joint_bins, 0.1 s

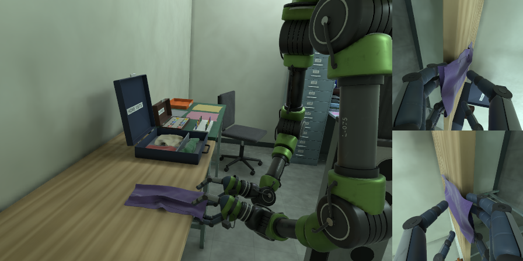R joints -64 -22 77 -127 -80 -43, 381 -52 833, 95 13 -29, -30 0 -96, 34, tips 0 -26 146, 12 24 147, -12 25 147. L joints -65 -21 77 -127 -80 -43, 381 51 832, 95 -12 -29, 30 0 96, 34, tips 0 25 145, 12 -26 147, -12 -25 146. Torso joints 676. Base. Camera 291 768 1356, 14 -94 -31, -99 -16 5

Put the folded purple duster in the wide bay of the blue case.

128 128 128 128 128 128 50 128 129 128 128 127 128 128 125 128 128 128 127 128 127 129 52 128 127 128 128 129 128 128 129 128 128 128 128 128
